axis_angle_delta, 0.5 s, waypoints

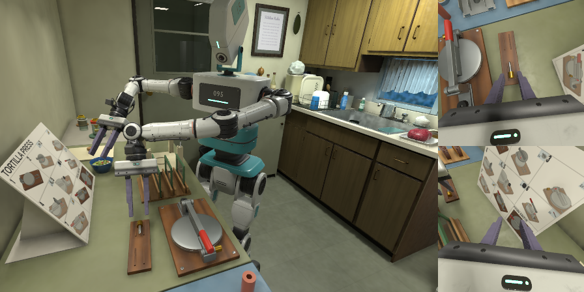R 516 -327 993, 69 14 -71, 20 -98 0, 49. L 603 0 909, 33 37 -87, 74 -67 0, 35. Base. Camera 1017 520 1398, -80 -47 -37, -52 85 5

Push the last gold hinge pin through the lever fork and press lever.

right position: 0.0 0.0 0.0
left position: 0.5 0.5 -2.5; rotation: 1.00 -0.03 -0.04 0.2; gripper: 2.4
base: 0.0 0.0 0.0
